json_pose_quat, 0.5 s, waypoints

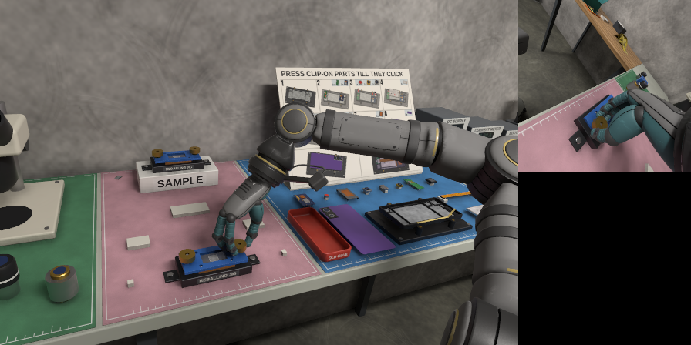R 426 -2 42, 0 -1 -100, 24 97 -1, 18, tips 13 23 104, 20 53 106, 5 55 106. Base. Camera 107 358 407, 57 -70 -43, -75 -65 7
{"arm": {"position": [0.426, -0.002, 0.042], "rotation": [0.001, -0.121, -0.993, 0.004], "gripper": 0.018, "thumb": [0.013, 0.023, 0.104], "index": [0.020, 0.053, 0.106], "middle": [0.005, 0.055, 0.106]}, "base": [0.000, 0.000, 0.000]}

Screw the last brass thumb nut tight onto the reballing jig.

{"arm": {"position": [0.427, -0.001, 0.043], "rotation": [0.002, -0.664, -0.748, -0.002], "gripper": 0.003, "thumb": [0.014, 0.034, 0.101], "index": [0.019, 0.047, 0.104], "middle": [0.005, 0.050, 0.104]}}
